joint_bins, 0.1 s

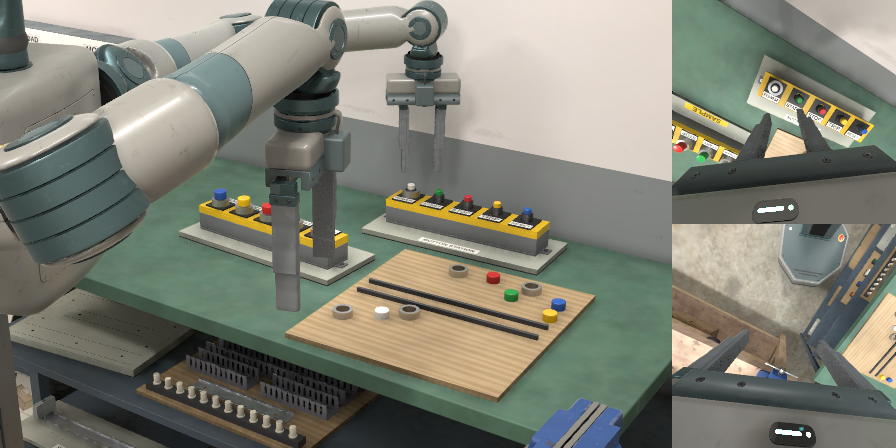R joints 113 39 -87 115 -66 98 -102, 495 -165 311, 0 0 -100, 0 100 0, 128. L joints 41 85 -32 90 86 -99 -72, 463 686 141, 0 0 -100, 96 28 0, 48. Torso joints 709. Base. Camera 807 -1221 820, -24 89 -38, 97 25 0

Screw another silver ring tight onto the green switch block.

128 128 128 128 128 128 128 255 130 124 129 130 126 125 146 95 128 128 128 128
